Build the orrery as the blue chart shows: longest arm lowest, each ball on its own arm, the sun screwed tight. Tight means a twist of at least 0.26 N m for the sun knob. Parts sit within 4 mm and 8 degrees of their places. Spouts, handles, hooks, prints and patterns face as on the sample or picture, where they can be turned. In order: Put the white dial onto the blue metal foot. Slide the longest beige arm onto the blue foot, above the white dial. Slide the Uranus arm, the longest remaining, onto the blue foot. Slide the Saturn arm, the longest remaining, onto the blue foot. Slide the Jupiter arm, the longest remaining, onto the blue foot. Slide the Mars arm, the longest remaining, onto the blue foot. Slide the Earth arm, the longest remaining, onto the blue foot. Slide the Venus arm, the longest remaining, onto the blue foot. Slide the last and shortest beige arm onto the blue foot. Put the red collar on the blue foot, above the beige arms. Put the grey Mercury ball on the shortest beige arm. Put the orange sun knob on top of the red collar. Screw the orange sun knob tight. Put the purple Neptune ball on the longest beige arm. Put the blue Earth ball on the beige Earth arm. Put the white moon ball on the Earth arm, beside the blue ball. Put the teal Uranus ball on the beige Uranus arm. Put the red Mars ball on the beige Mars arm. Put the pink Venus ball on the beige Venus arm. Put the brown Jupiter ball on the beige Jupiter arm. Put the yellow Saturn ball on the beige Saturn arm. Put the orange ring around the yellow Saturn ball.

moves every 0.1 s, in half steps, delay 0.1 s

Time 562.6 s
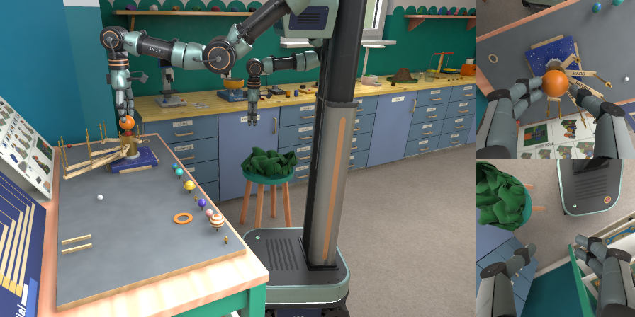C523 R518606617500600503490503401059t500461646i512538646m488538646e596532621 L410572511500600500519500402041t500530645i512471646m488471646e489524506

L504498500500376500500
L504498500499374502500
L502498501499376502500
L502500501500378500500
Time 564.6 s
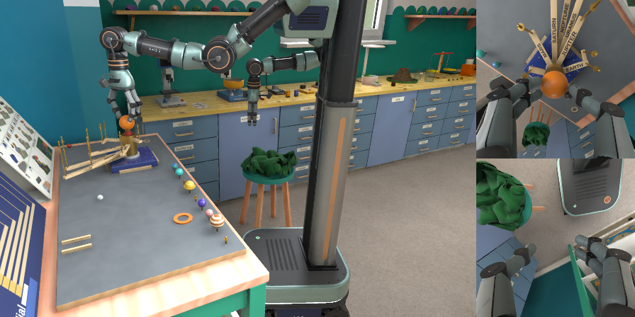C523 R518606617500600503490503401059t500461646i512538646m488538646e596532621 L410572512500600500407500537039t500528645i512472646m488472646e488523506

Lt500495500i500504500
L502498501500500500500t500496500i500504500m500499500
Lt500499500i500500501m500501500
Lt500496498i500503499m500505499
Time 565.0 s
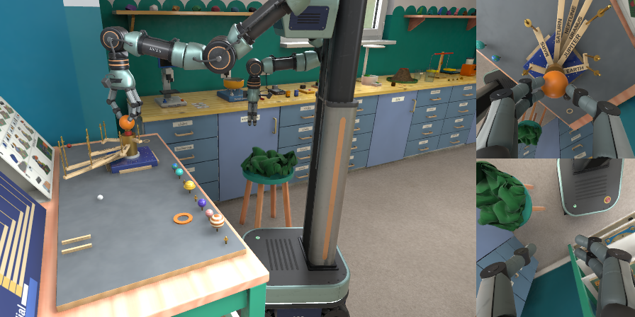C523 R518606617500600503490503401059t500461646i512538646m488538646e596532621 L410572512500600500406500534032t500524645i512475647m488474647e488523507

L503500499500514500500m500505499
L503498499500538500500t500495499i500504499m500505499
L503498499500572500500
L502498501500600500500
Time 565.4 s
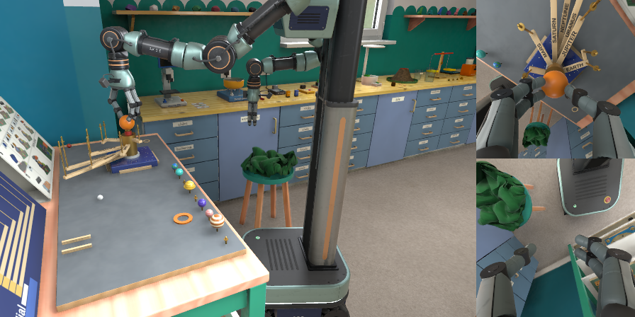C523 R518606617500600503490503401059t500461646i512538646m488538646e596532621 L410572512500600500418500557028t500522645i512477646m488477646e488523507

L502500501500620500500m500504499
L503500499502624501500i500503499
L503500499502624501500m500505499
L503500499500626500500
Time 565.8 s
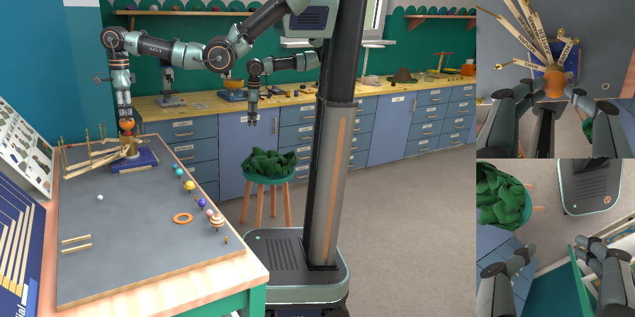C523 R518606617500600503490503401059t500461646i512538646m488538646e596532621 L410572512500600500477500597028t500522645i512477646m488477646e489524507

L503500499499624502500t500496499i500503500
L503500499500620500500
L501500498500620500500
L501500498500618500500
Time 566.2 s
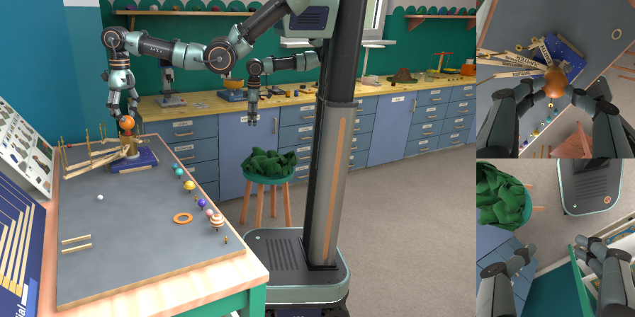C523 R518606617500600503490503401059t500461646i512538646m488538646e596532621 L410572512500600500559500580028t500522645i512477646m488477646e489524507

L501500498500618500500
L501500498500618500500
L501500498500618500500i500502500
L501500498500622500500
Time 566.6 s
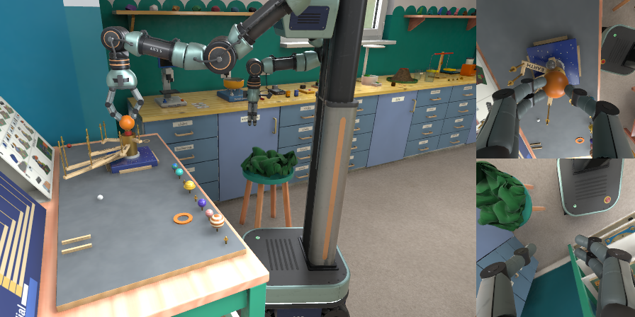C523 R518606617500600503490503401059t500461646i512538646m488538646e596532621 L410572512500600500599500511027t500522645i512478646m488478646e489524507

L501500498500624500500m500503500
L501500498500624500500
L499500497500626500500m500503499
L499500497500626500500
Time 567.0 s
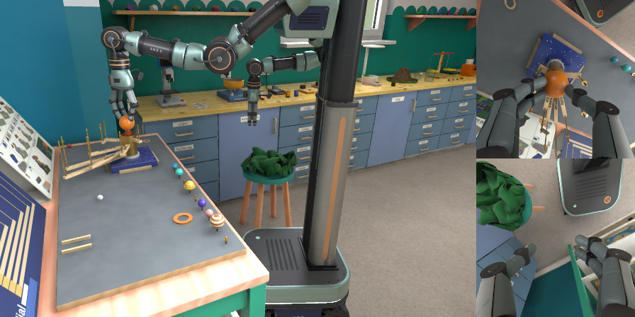C523 R518606617500600503490503401059t500461646i512538646m488538646e596532621 L410572512500600500572500431027t500522645i512478647m488478647e489524507

L499500497500624500500
L498500499500626500500
L498500499500622500500
L498500499500624500500
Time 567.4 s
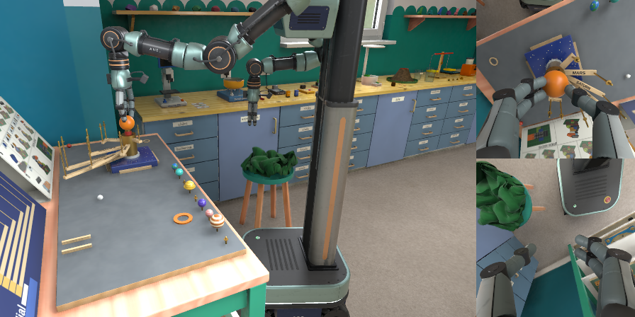C523 R518606617500600503490503401059t500461646i512538646m488538646e596532621 L410572511500600500494500400028t500522645i512478647m488478646e489524506

L500500500502626501500
L500500500502626501500
L500500500499616502500
L499500502499594502500
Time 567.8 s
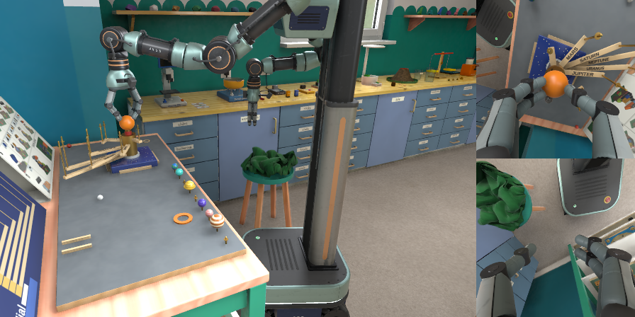C523 R518606617500600503490503401059t500461646i512538646m488538646e596532621 L410572511500600501419500441028t500522645i512477647m488477646e489524506

L502500501500564500500t500498499i500502499m500502499
L500500500500532500500t500499500i500501500m500501500
Lt500502500i500499500m500499500
Lt500503500i500498500m500497500
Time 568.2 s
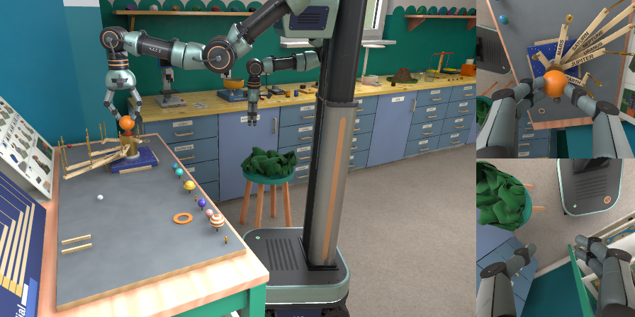C523 R518606617500600503490503401059t500461646i512538646m488538646e596532621 L410572512500600500403500476028t500522645i512476647m488477646e488523506

L503500499t500505500i500497500m500496500
Lt500505500i500496500m500495500
Li500496500
Lt500502500m500499500
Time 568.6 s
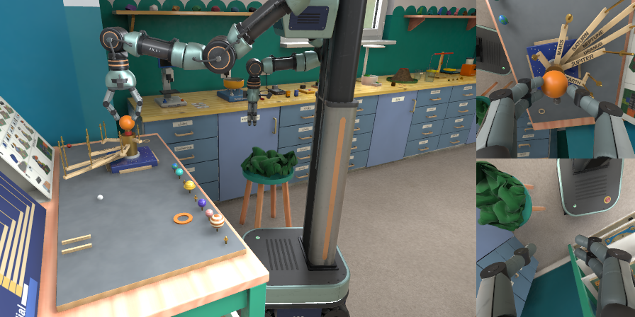C523 R518606617500600503490503401059t500461646i512538646m488538646e596532621 L410573511500600500403500476038t500527645i512472647m488472646e489524506

Li500499500
Lt500501500
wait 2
L503498499500476500500i500501500
L503498499500450500500
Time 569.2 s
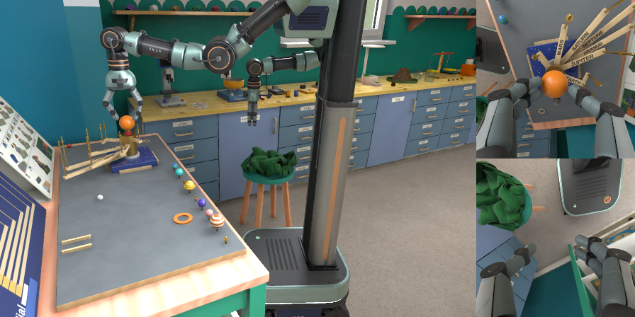C523 R518606617500600503490503401059t500461646i512538646m488538646e596532621 L410573512500600500404500471040t500529645i512471647m488472646e489524506

L503498499500416500500
L501498498500396500500
L501498498500380500500
L504496498500378500500
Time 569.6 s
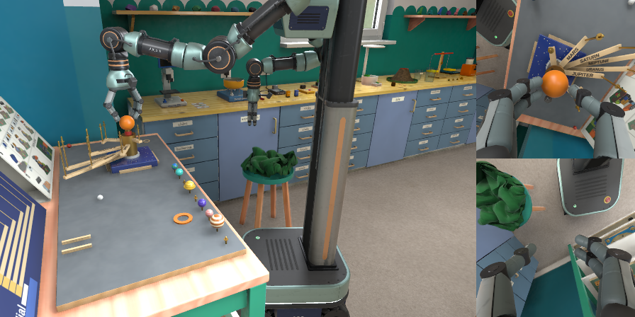C523 R518606617500600503490503401059t500461646i512538646m488538646e596532621 L410573511500600500444500417040t500529645i512472647m488472646e488524506

L505498499500378500500
L504498498500380500500
L503498499500380500500
L503498499500378500500
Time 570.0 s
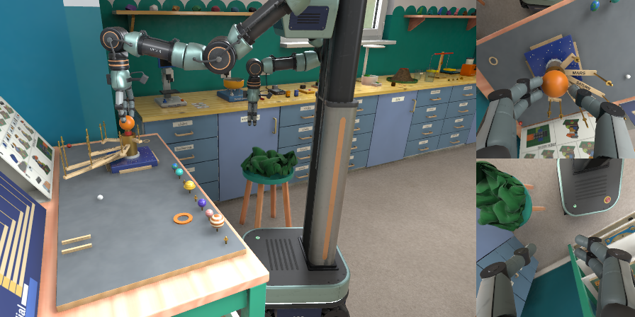C523 R518606617500600503490503401059t500461646i512538646m488538646e596532621 L410573511500600500525500403040t500529645i512472647m488472646e489524506

L503498502500376500500
L503498502500378500500
L503498502499376502500
L503498499499380502500
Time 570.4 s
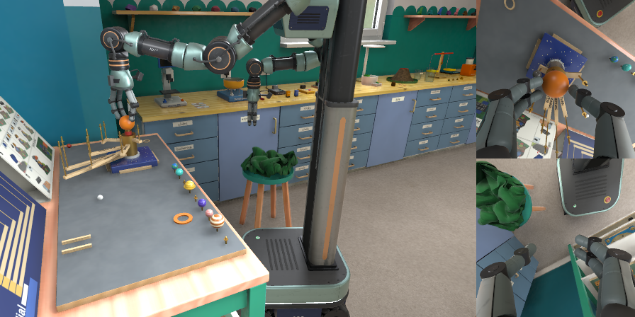C523 R518606617500600503490503401059t500461646i512538646m488538646e596532621 L410573512501600500585500447040t500529645i512472647m488472646e489524506

L503498499502378501500
L503498499502378501500
L502498501500378500500
L502498501500380500500
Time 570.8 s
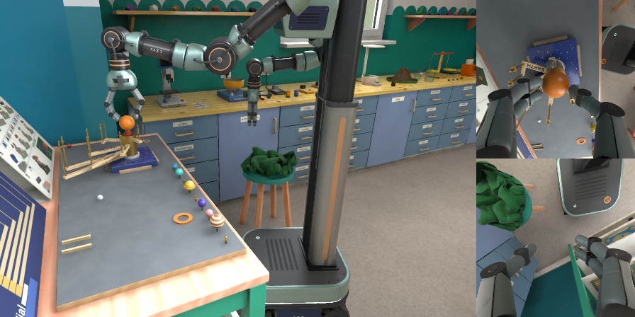C523 R518606617500600503490503401059t500461646i512538646m488538646e596532621 L410573512500600500596500530040t500529645i512472647m488472646e489524506

L502498501500378500500
L502498501500378500500
L500498500500380500500
L500498500500378500500
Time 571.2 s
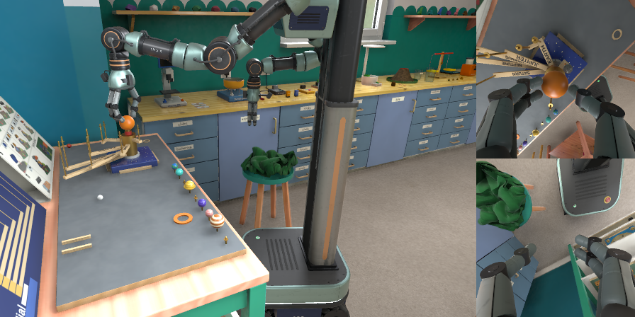C523 R518606617500600503490503401059t500461646i512538646m488538646e596532621 L410573512500600500542500591040t500529645i512472647m488472646e489524507

L501498498500376500500
L501498498500382500500
L501498498500402500500
L500498500500430500500t500497501i500504500m500504501
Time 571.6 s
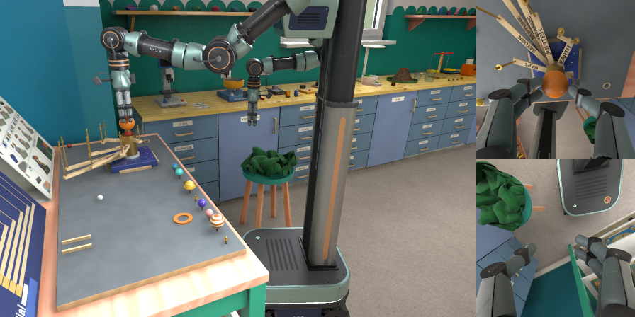C523 R518606617500600503490503401059t500461646i512538646m488538646e596532621 L410573512500600500460500592040t500529645i512472647m488472646e489524507

L503498499500460500500t500496501i500505500
L503498499t500496500i500505500m500505500
L503498499i500501500m500502500
Lt500494498i500504498m500505498
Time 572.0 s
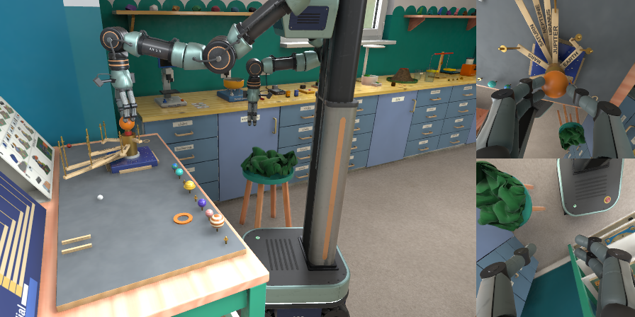C523 R518606617500600503490503401059t500461646i512538646m488538646e596532621 L410573512501600500439500579031t500524645i512476646m488476647e489524507

Li500504499
L502498501499504502500t500495499i500505499m500505499
L502498501499524502500
L503498499502550501500
L503500499502580501500
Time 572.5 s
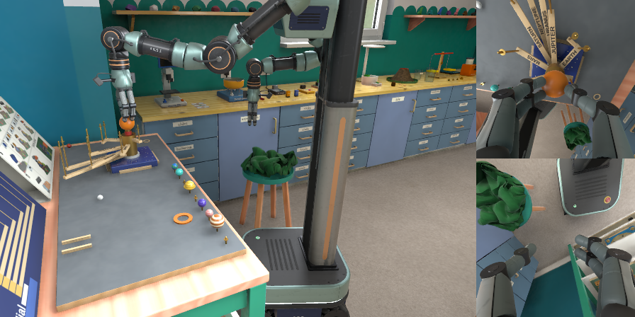C523 R518606617500600503490503401059t500461646i512538646m488538646e596532621 L410572512500600500453500588027t500522645i512477646m488478646e489524507

L501500498500606500500i500505499
L502500501500620500500t500497499i500504499
L502500501500624500500i500503499
L503500499500622500500
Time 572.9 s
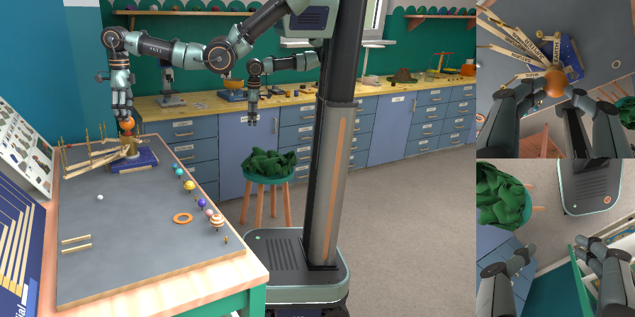C523 R518606617500600503490503401059t500461646i512538646m488538646e596532621 L410572512500600500518500598026t500522645i512478646m488478646e489524507

L503500499500620500500t500496499i500504499m500504499
L505500499500622500500
L505502499500622500500
L504502498500620500500
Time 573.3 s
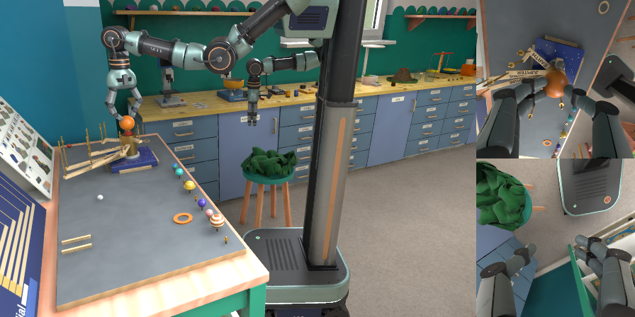C523 R518606617500600503490503401059t500461646i512538646m488538646e596532621 L410572512500600500591500542025t500521644i512479646m488479646e489524507

L504502498500624500500
L504504498500624500500m500504499
L502504497498622499500
L502504497498622499500
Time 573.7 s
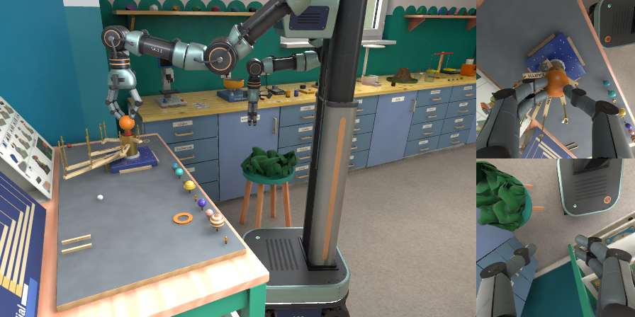C523 R518606617500600503490503401059t500461646i512538646m488538646e596532621 L410572512499600500595501469023t500520644i512480646m488480646e489524507

L502504497498624499500
L502504497501624498500
L504504498501620498500
L502504497500622500500
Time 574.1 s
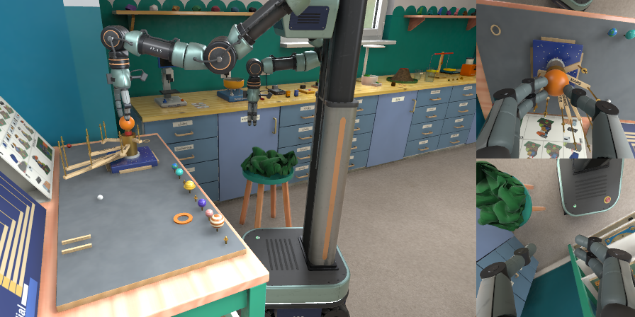C523 R518606617500600503490503401059t500461646i512538646m488538646e596532621 L410572511500600500539501408023t500520644i512480646m488481646e489524506

L503504499498622499500
L504504498498620499500
L504504498498624499500
L502504497500622500500
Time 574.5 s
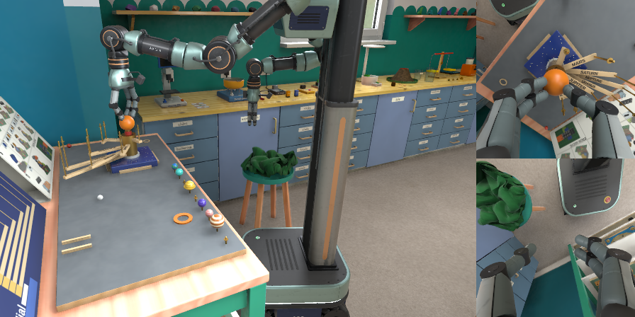C523 R518606618500600503490503401059t500461646i512538646m488538646e596532621 L410572512500600501456500410023t500520644i512479646m488481646e489524506

L504504498498618499500
L502504497500600500500
L502504497497574501500
L501504494499540502500t500501500i500501500m500499500
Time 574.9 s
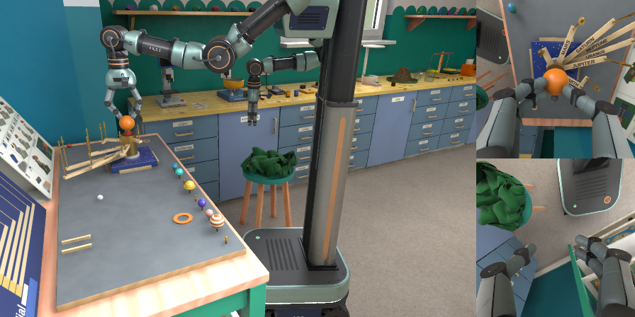C523 R518606618500600503490503401059t500461646i512538646m488538646e596532621 L410572512500600501405500469022t500519644i512479646m488481646e488523506

Lt500506501i500497500m500495501
L501504494500502500500t500509501i500494500m500492501
Lt500508501m500492501
hold
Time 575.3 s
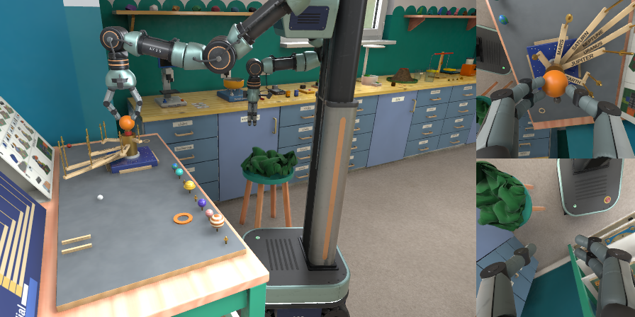C523 R518606617500600503490503401059t500461646i512538646m488538646e596532621 L410573511500600500403500476036t500527645i512474646m488474646e489524506

Lm500498500
hold
hold
hold
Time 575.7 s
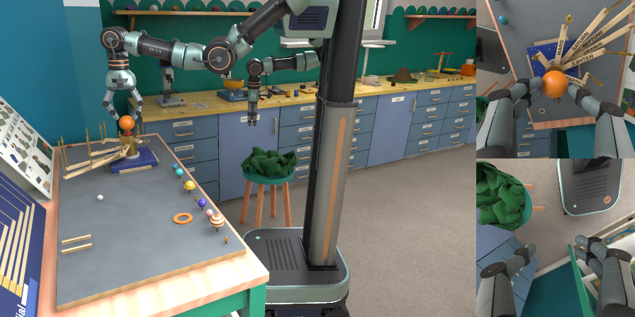C523 R518606617500600503490503401059t500461646i512538646m488538646e596532621 L410572511500600500403500476039t500529645i512473646m488472646e489524506

L502498501500476500500t500505500i500495500m500495500
L503498499500448500500t500506500i500494500m500494500
L503498499500416500500
L504498498500392500500
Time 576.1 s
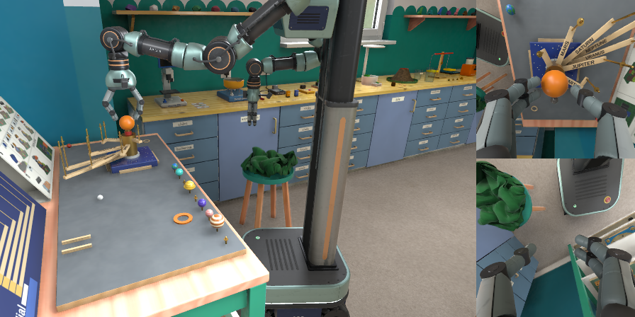C523 R518606617500600503490503401059t500461646i512538646m488538646e596532621 L410572511500600500416500445049t500534645i512468646m488468646e489524506

L503498499500380500500
L503498499500376500500
L503498499500376500500
L503498499500378500500
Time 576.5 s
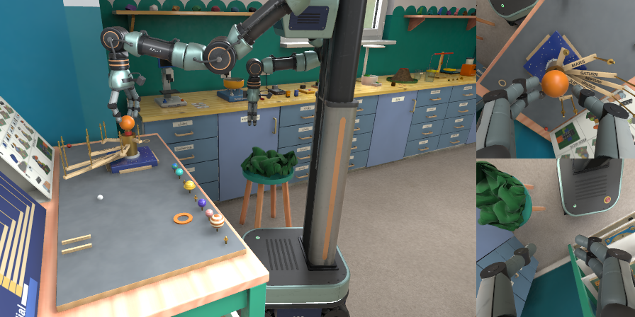C523 R518606617500600503490503401059t500461646i512538646m488538646e596532621 L410572511500600500475500403050t500534645i512467646m488467646e489524506

L504498500500376500500
L504498500500376500500
L504498500502376501500
L503500499502378501500
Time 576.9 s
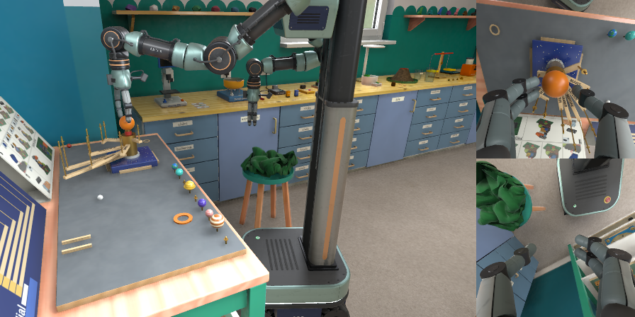C523 R518606617500600503490503401059t500461646i512538646m488538646e596532621 L410572512500600500565500424050t500534645i512467646m488467646e489524507

L503500499500374500500
L503498499500374500500
L503498502500376500500
L503498502500378500500
